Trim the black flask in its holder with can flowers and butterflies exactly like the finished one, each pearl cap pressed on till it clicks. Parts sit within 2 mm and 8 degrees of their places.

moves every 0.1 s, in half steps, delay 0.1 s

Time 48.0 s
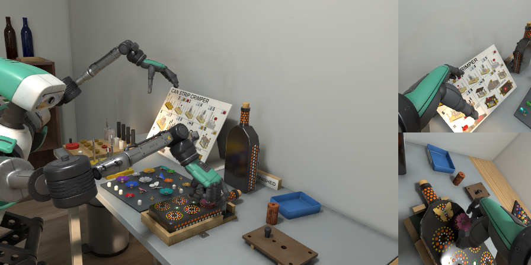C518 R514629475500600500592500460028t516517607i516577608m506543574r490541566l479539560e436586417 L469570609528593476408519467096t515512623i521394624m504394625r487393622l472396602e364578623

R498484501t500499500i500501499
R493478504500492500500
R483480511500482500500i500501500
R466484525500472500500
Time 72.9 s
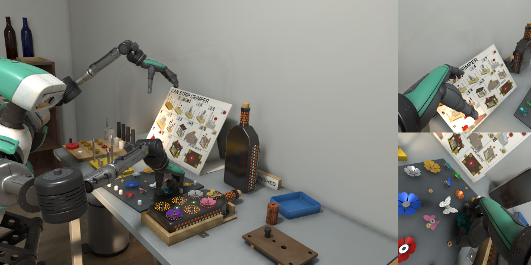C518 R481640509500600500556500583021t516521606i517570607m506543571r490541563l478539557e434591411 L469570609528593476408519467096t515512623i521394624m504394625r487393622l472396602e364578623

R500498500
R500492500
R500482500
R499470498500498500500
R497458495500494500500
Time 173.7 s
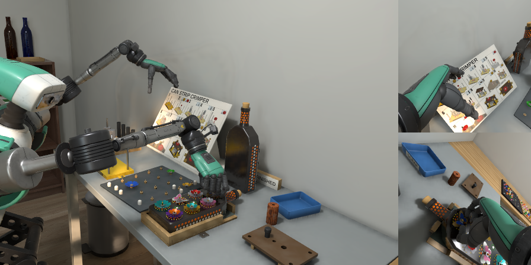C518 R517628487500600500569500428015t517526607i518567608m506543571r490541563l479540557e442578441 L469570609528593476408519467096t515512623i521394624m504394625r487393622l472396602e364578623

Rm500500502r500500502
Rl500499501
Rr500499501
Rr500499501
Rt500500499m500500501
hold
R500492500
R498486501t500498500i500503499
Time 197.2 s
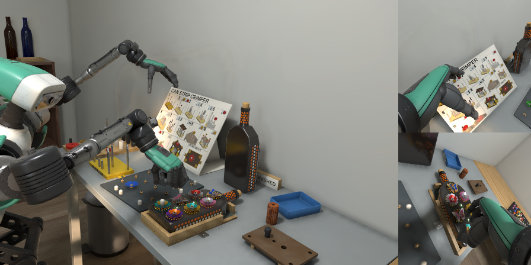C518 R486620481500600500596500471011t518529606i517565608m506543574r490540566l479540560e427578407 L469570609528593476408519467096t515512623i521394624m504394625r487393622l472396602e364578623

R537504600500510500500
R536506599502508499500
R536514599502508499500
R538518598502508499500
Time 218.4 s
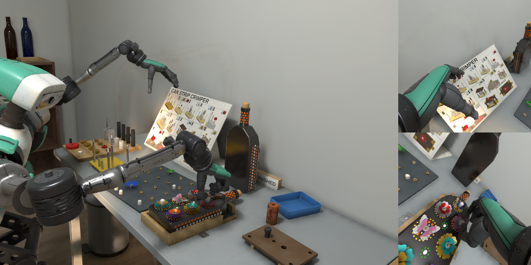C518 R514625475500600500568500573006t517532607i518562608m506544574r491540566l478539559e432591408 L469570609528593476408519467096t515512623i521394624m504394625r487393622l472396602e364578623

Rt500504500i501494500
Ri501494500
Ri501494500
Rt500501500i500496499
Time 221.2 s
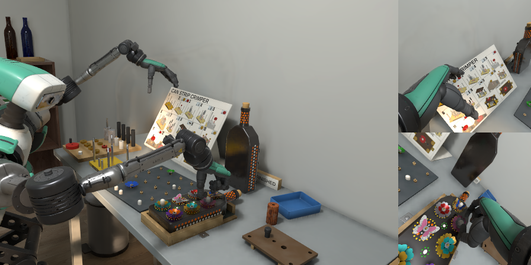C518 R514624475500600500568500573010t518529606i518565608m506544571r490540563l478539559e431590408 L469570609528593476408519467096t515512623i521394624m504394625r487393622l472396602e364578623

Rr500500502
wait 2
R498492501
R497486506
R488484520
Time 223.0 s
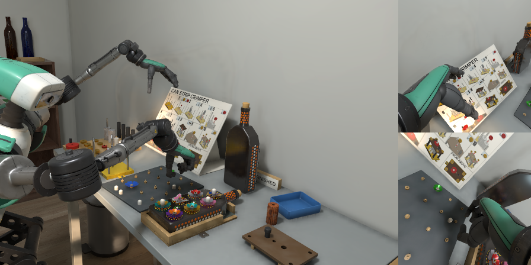C518 R489630518500600500568500573010t518529606i518565608m506543574r490540566l479539559e438585422 L469570609528593476408519467096t515512623i521394624m504394625r487393622l472396602e364578623

R493532508e503502505
R498516501e500498500
hold
hold
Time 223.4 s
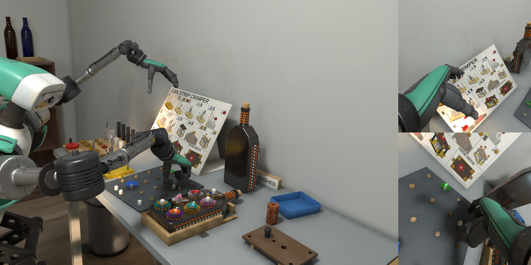C518 R487637521500600500568500573010t518529606i518565608m506543574r490540566l479539559e439586424 L469570609528593476408519467096t515512623i521394624m504394625r487393622l472396602e364578623

hold
hold
hold
R500508500
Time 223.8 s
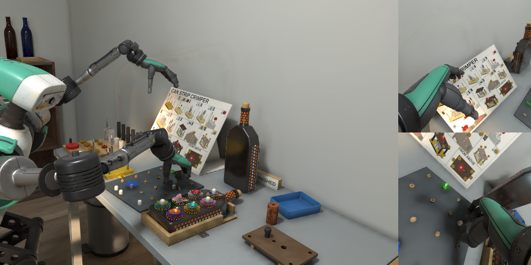C518 R487637521500600500568500573010t518529606i518565608m506543574r490540566l479539559e439586424 L469570609528593476408519467096t515512623i521394624m504394625r487393622l472396602e364578623

R500516500
R500518500
R500514500
R499510498
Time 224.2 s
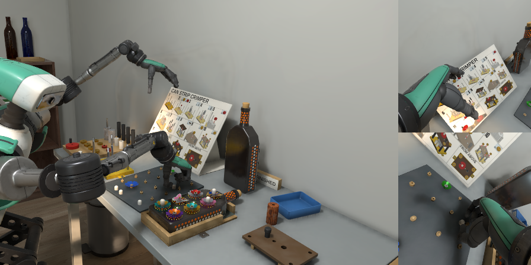C518 R487640521500600500568500573010t518529606i518565608m506543574r490540566l479539559e440587424 L469570609528593476408519467096t515512623i521394624m504394625r487393622l472396602e364578623

R499506498
hold
hold
R498500501t500503500i500497500
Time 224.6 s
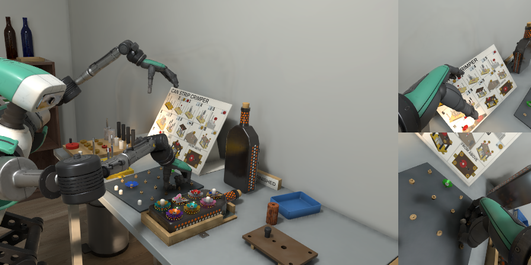C518 R487641521500600500568500573010t518529606i518565608m506543574r490540566l479539559e440588424 L469570609528593476408519467096t515512623i521394624m504394625r487393622l472396602e364578623

Rt500505500i501495500
hold
Ri501495500
Rt500502500i500495500
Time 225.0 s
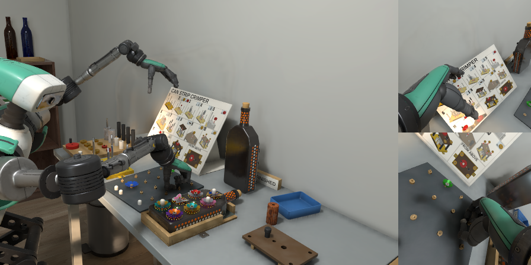C518 R487642521500600500568500573004t518533607i519560608m506543574r490540566l479539559e440588424 L469570609528593476408519467096t515512623i521394624m504394625r487393622l472396602e364578623

Ri500495500
Rt500498500i500499500
Rt500500498i500498498m500500499r500500499l500500499
Ri500499498m500500497r500500497l500500498
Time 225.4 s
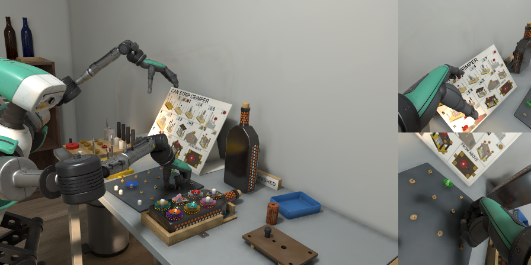C518 R487641521500600500568500573002t518533607i519557608m506543574r490540566l479539559e440588424 L469570609528593476408519467096t515512623i521394624m504394625r487393622l472396602e364578623

Rt500503499i500498499l500500497
Rm500500497r500500497
Rr500501498l500501498
Rm500501498
R500498500i500497499
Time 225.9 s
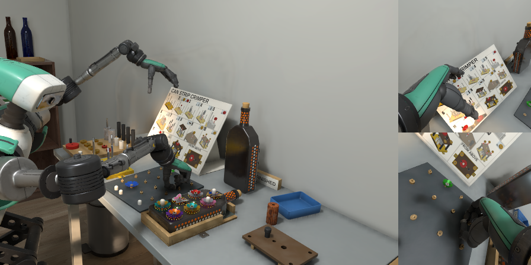C518 R487642521500600500568500573001t518534606i518557608m506543570r490541562l478540556e440588424 L469570609528593476408519467096t515512623i521394624m504394625r487393622l472396602e364578623

R500492500
R500484500
R500472500
R501460497
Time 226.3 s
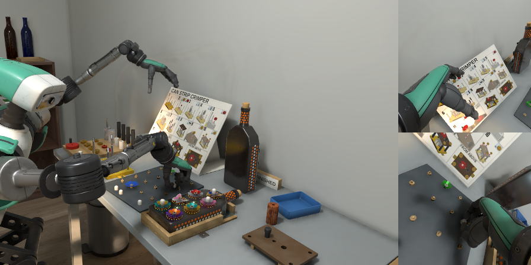C518 R487639521500600500568500573002t518534606i518557608m506544569r491541561l478540556e440588424 L469570609528593476408519467096t515512623i521394624m504394625r487393622l472396602e364578623

R505444488
R513434473
R524436451e484484474
R534446432e479488464
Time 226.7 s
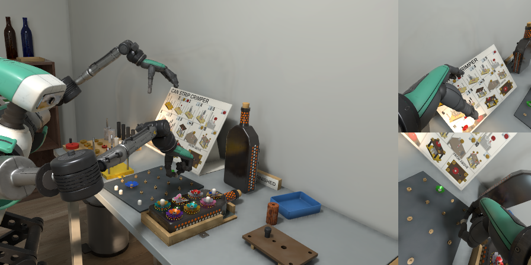C518 R489627518500600500568500573002t518534606i518557608m506544569r491541561l478540556e438585422 L469570609528593476408519467096t515512623i521394624m504394625r487393622l472396602e364578623

R541462420
R543474414
R545488413
R544498416
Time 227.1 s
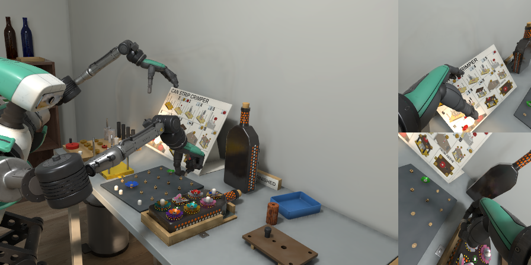C518 R498620500500600500568500573002t518534606i518557608m506544569r491541561l478540556e434585415 L469570609528593476408519467096t515512623i521394624m504394625r487393622l472396602e364578623

R536508431
R525518449e491510482
R515520472e495504491
R504518491e498502496
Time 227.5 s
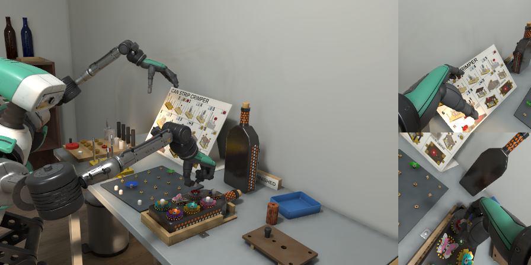C518 R505623487500600500568500573002t518534606i518557608m506544569r491541561l478540556e432588409 L469570609528593476408519467096t515512623i521394624m504394625r487393622l472396602e364578623

R500512500
R498506501
hold
hold
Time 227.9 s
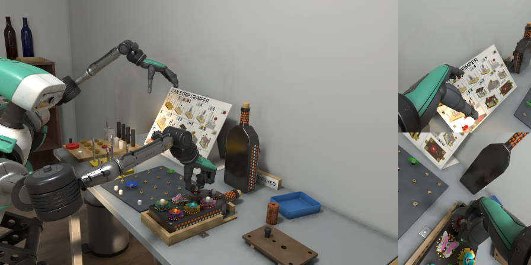C518 R505625487500600500568500573002t518534606i518557608m506544569r491541561l478540556e431588409 L469570609528593476408519467096t515512623i521394624m504394625r487393622l472396602e364578623

hold
hold
R500500500
R500502500
R500504500
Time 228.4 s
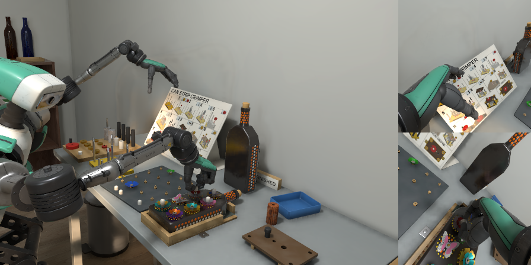C518 R505625487500600500568500573002t518534606i518557608m506544569r491541561l478540556e431589409 L469570609528593476408519467096t515512623i521394624m504394625r487393622l472396602e364578623

R498504501
R498506501
R499506498
R499504498
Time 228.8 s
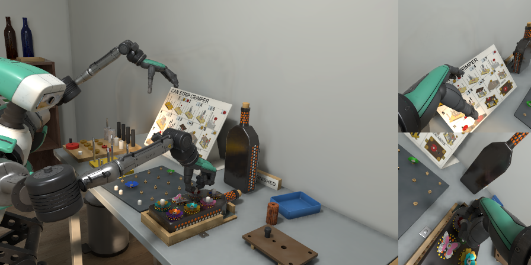C518 R505626487500600500568500573002t518534606i518557608m506544569r491541561l478540556e431589409 L469570609528593476408519467096t515512623i521394624m504394625r487393622l472396602e364578623

hold
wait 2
Rt500501500i500498499
Rt501500500i500499500
Rt500499500i500501500
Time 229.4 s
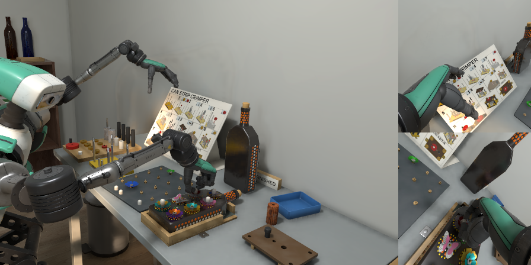C518 R505627487500600500568500573002t518534606i518557608m506544569r491541561l478540556e431589408 L469570609528593476408519467096t515512623i521394624m504394625r487393622l472396602e364578623

Rt500498500i500502500
Rt500497500i500503500
hold
Rt499500500i500503500m500500502r500500502l500500501
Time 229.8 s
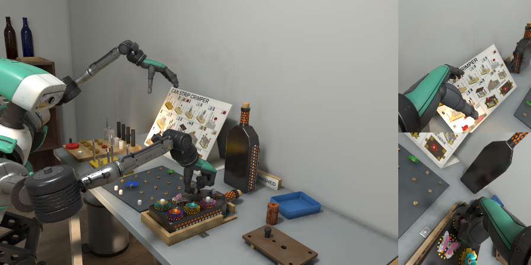C518 R505627487500600500568500573005t518532606i518559608m506544569r491541561l478540556e431589408 L469570609528593476408519467096t515512623i521394624m504394625r487393622l472396602e364578623

Rt500501500m500499504l500500502
R500496500m500499504
R500492500m500500503r499500502l500500502
R500488500
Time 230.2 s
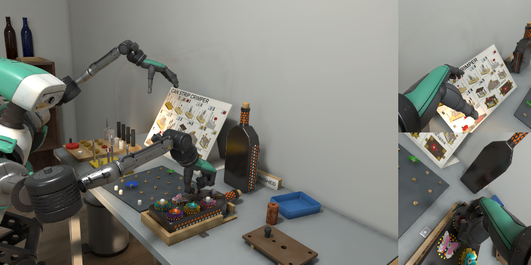C518 R505627487500600500568500573006t518532607i518562608m506543572r491541563l478540557e431589408 L469570609528593476408519467096t515512623i521394624m504394625r487393622l472396602e364578623

R500488500r500500502
R502492499m500500501l501499501
Rr500499501
R500498500
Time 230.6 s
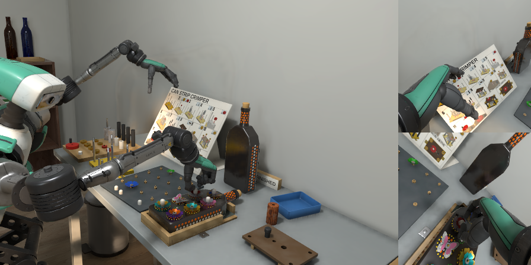C518 R505625487500600500568500573006t518532606i518562608m506544574r490541565l478540559e431589409 L469570609528593476408519467096t515512623i521394624m504394625r487393622l472396602e364578623

Rt500503500i500496500
Rt500505500i500494500
hold
Ri501494499
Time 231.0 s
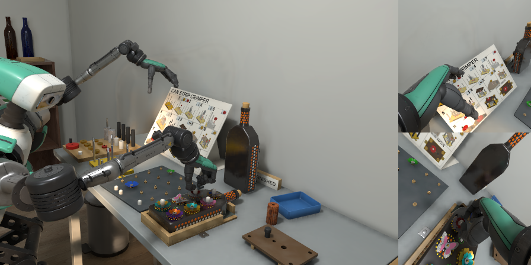C518 R505625487500600500568500573000t518535606i518558609m506543574r490540566l479539559e431589409 L469570609528593476408519467096t515512623i521394624m504394625r487393622l472396602e364578623

Ri501494499
Rt500501500
Rt500502500
Rt500504500
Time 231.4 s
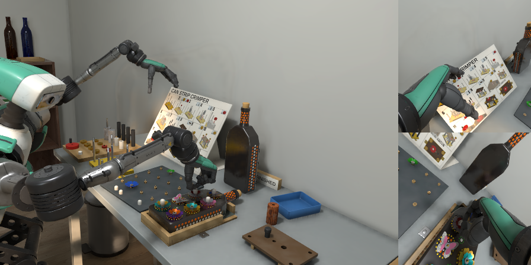C518 R505625487500600500568500573000t518537607i519551608m507543574r490540566l479539559e431589409 L469570609528593476408519467096t515512623i521394624m504394625r487393622l472396602e364578623

Rt500504500
R499504498t500505500
R499510498t500502498i500497498m500500498r500500499l500500499
R500514500m500500497r500500497l500500498
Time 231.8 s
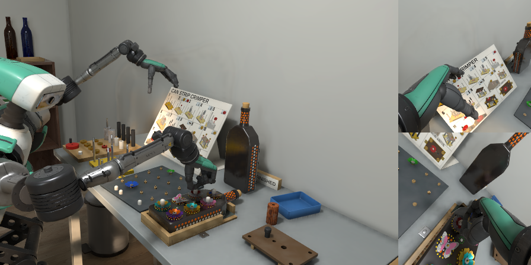C518 R505625487500600500568500573000t518541607i519552608m507544574r490540566l479539559e431589409 L469570609528593476408519467096t515512623i521394624m504394625r487393622l472396602e364578623

R500520500m500500497l500500497
R500524500t502513493i503487492m500500497r500501497
R499530498t504523484i505479483m500500497l501501498
R499532498t506529477i507475477m500500497r500500497l501501498
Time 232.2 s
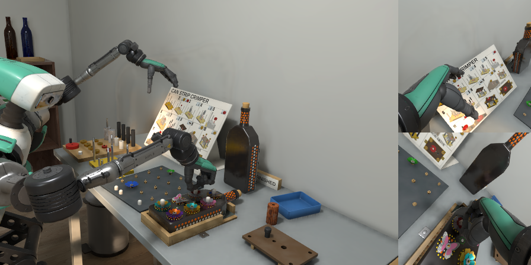C518 R505626487501600501568499573000t517540604i520550606m507544570r490541562l478539556e431589408 L469570609528593476408519467096t515512623i521394624m504394625r487393622l472396602e364578623

R501534497t506529478i507475478m500500497r500500497l501501498
R502534499m500500497l500500498
R502532499m500500497r500501497l500500498
R500524500m500500497l500500498
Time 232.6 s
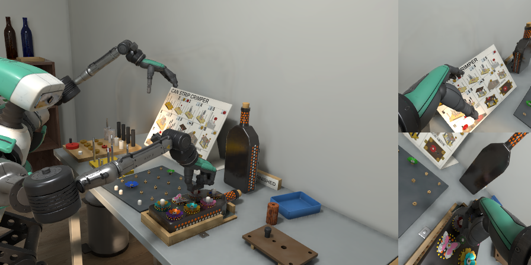C518 R505626487501600501568498573000t517541604i520551606m507544566r490541559l479540554e431590408 L468570609528593476408519467096t515512623i521394624m504394625r487393622l472396602e364578623

R500514500r500501498l500501498
R500508500m500501498
R500502500t506527478
R500498500t504519486i504482486m500500502r500500501l500500501
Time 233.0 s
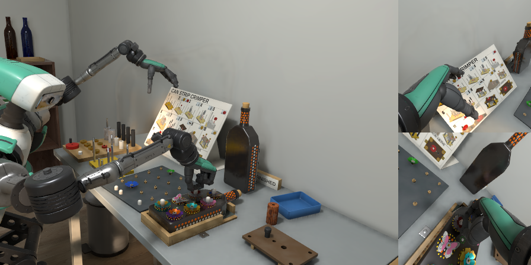C518 R505626487500600501568500573000t517542605i519551607m507544563r490542557l478541551e431590408 L469570609528593476408519467096t515512623i521394624m504394625r487393622l472396602e364578623

R500496500t502503497i501499497m500499507r500498503l501498505
R500492500t501489502i499512501m500499506r500499506l500499504
R500486500t501487502i498514501m499499507l500499506
Rt500488503m499500505r500500503
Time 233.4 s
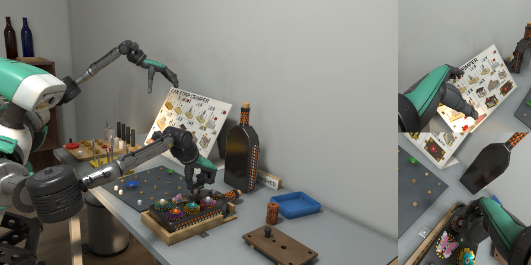C518 R505624487500600500568500573000t518537606i519557607m507543570r490540561l478540556e431589409 L469570609528593476408519467096t515512623i521394624m504394625r487393622l472396602e364578623

R500496500t500495500r500500502l501499503
Rr500500502
Rr500500502
Rr500500502
hold
R498496501500498500500
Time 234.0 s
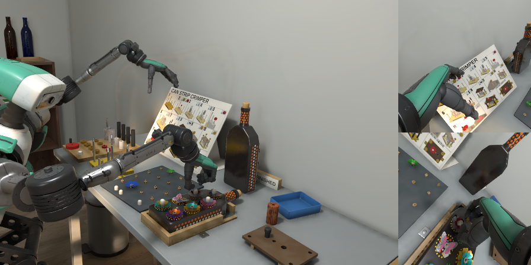C518 R505623487500600500568500573010t518529607i518565608m506543574r490540566l479539560e432589409 L469570609528593476408519467096t515512623i521394624m504394625r487393622l472396602e364578623

R496490502
R488486504500492500500
R473488509500482500500e495496494
R454490520500474500500e494496492
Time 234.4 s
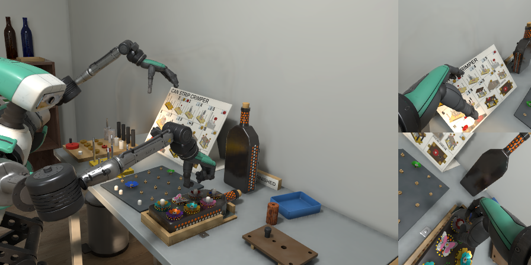C518 R504622488500600500565500576010t518529607i518565608m506543574r490540566l479539560e431589409 L469570609528593476408519467096t515512623i521394624m504394625r487393622l472396602e364578623

R433492528500472500500e488496486
R418496534500472500500
R410498539500472500500
R406504540500474500500
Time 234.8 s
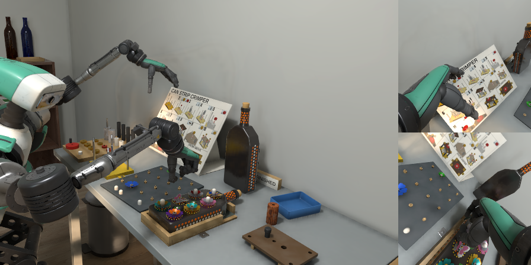C518 R489620494500600500548500588010t518529607i518565608m506543574r490540566l479539560e429588406 L469570609528593476408519467096t515512623i521394624m504394625r487393622l472396602e364578623

R407504542500476500500
R406508540501476502500
R406510540501476502500
R408514539498476501500e501492502
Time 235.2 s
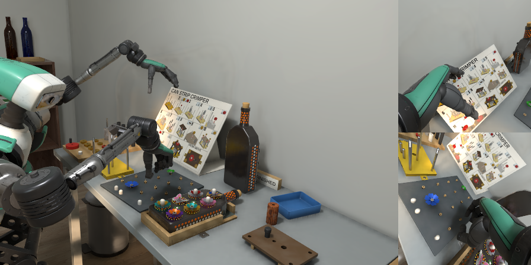C518 R469622503500600500532500595010t518529607i518565608m506543574r490540566l479539560e428589404 L469570609528593476408519467096t515512623i521394624m504394625r487393622l472396602e364578623

R409518541500476500500
R409524541501474502500
R411532538501472502500
R424540531501472502500
